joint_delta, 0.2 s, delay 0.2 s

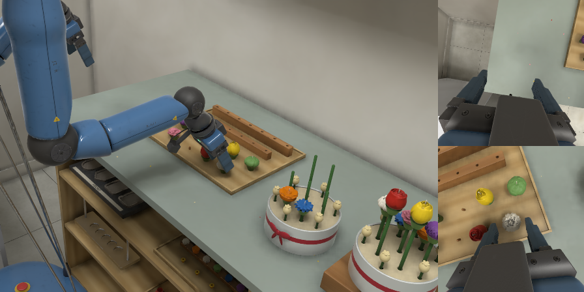R joints 10 -7 107 0 -70 1, 498 -289 51, 49 -9 -87, -18 -98 0, 57. L joints 4 -12 141 0 -105 -6, 400 238 194, 41 3 -91, -2 -100 -4, 94. Torso joints 705. Base. Camera -297 -1005 739, 63 58 -52, 71 -70 8

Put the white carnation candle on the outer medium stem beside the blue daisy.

R502521444501536498500 B500500500
